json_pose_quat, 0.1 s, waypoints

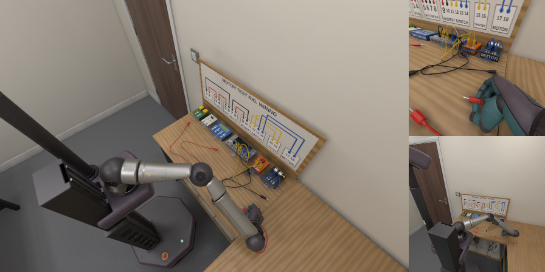R 457 -402 816, -5 49 -87, 99 10 0, 3, tips 18 33 106, 18 58 108, 6 43 74, -10 40 66, -21 39 59. Base. Camera 174 -523 1862, 33 50 -80, 78 -62 -7
{"arm": {"position": [0.457, -0.402, 0.816], "rotation": [0.190, -0.648, -0.718, -0.171], "gripper": 0.003, "thumb": [0.018, 0.033, 0.106], "index": [0.018, 0.058, 0.108], "middle": [0.006, 0.043, 0.074], "ring": [-0.010, 0.040, 0.066], "little": [-0.021, 0.039, 0.059]}, "base": [0.000, 0.000, 0.000]}

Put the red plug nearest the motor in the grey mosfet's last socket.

{"arm": {"position": [0.457, -0.402, 0.826], "rotation": [0.189, -0.652, -0.713, -0.174], "gripper": 0.000, "thumb": [0.018, 0.036, 0.104], "index": [0.020, 0.054, 0.106], "middle": [0.006, 0.043, 0.069], "ring": [-0.010, 0.040, 0.061], "little": [-0.020, 0.040, 0.054]}}
